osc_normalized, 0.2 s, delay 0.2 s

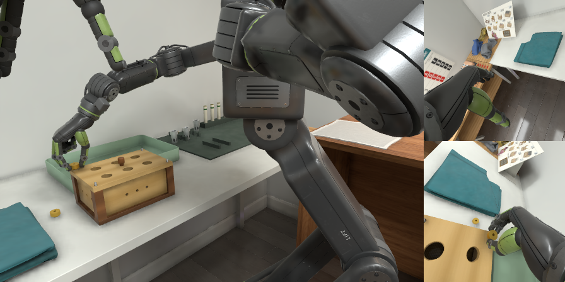R 520 93 882, 0 0 -100, 78 62 0, 17, tips 15 31 124, 24 62 125, 6 63 125, -9 40 59, -21 40 53. L 203 481 1174, -1 0 -100, -94 -34 1, 96, tips 15 12 123, 21 -106 124, 4 -106 125, -13 -107 122, -28 -104 102. Base. Camera -26 768 1192, 22 -92 -31, -97 -22 -3

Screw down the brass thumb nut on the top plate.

[0.000, 0.003, 0.003, 0.003, 0.000, -0.601, 0.97, 0.000, 0.000, 0.000, 0.000, 0.000, 0.000, 0.000, 0.000, 0.000, -0.003, 0.005, -0.006, -0.001, 0.006, -0.006, 0.000, 0.000, 0.000, 0.000, 0.000, 0.000, -1.00, 0.000, 0.000, 0.000, 0.000, 0.000, 0.000, 0.000, 0.000, 0.000, 0.000, 0.000, 0.000, 0.000, 0.000, 0.000, 0.000, 0.000, 0.000]
